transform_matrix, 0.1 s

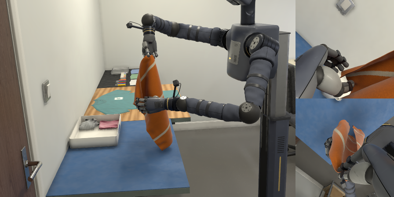R 570 5 487, 5 93 -36, 8 -37 -93, 0, tips 14 40 126, 22 51 126, 4 50 127, -12 47 122, -27 49 109. L 619 55 284, 44 -90 -4, -90 -44 0, 31, tips 15 -24 124, 21 -70 125, 4 -69 126, -12 -70 122, -27 -72 109. Base. Camera 831 1750 748, -14 -96 -26, -99 15 -6
right matrix: 0.996 0.076 0.055 0.570 -0.023 -0.368 0.930 0.005 0.091 -0.927 -0.364 0.487; gripper: 0.000; thumb: 0.014 0.040 0.126; index: 0.022 0.051 0.126; middle: 0.004 0.050 0.127; ring: -0.012 0.047 0.122; little: -0.027 0.049 0.109
left matrix: 0.015 -0.899 0.438 0.619 -0.034 -0.438 -0.898 0.055 0.999 -0.001 -0.037 0.284; gripper: 0.031; thumb: 0.015 -0.024 0.124; index: 0.021 -0.070 0.125; middle: 0.004 -0.069 0.126; ring: -0.012 -0.070 0.122; little: -0.027 -0.072 0.109
base: 0.000 0.000 0.000

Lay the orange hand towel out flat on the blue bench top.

right matrix: 0.996 0.076 0.055 0.570 -0.023 -0.367 0.930 0.005 0.091 -0.927 -0.364 0.487; thumb: 0.015 0.055 0.122; index: 0.020 0.042 0.122; middle: 0.004 0.044 0.124; little: -0.027 0.050 0.109
left gripper: 0.023; thumb: 0.015 -0.028 0.124; index: 0.021 -0.065 0.125; middle: 0.004 -0.063 0.126; ring: -0.012 -0.064 0.122; little: -0.027 -0.067 0.109
